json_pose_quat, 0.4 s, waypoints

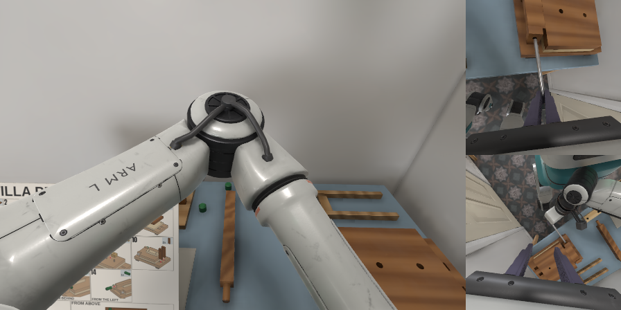R 331 -196 328, 0 0 -100, 32 95 0, 56. L 276 -144 74, 31 -23 -92, 41 -84 34, 9. Base. Camera 148 41 532, 73 38 -56, 47 -89 0
{"right": {"position": [0.331, -0.196, 0.328], "rotation": [0.000, 0.162, 0.987, -0.001], "gripper": 0.056}, "left": {"position": [0.276, -0.144, 0.074], "rotation": [0.150, 0.952, 0.237, 0.124], "gripper": 0.009}, "base": [0.000, 0.000, 0.000]}

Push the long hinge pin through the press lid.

{"right": {"position": [0.331, -0.196, 0.329]}, "left": {"position": [0.285, -0.139, 0.074], "rotation": [0.149, 0.952, 0.237, 0.124], "gripper": 0.000}}
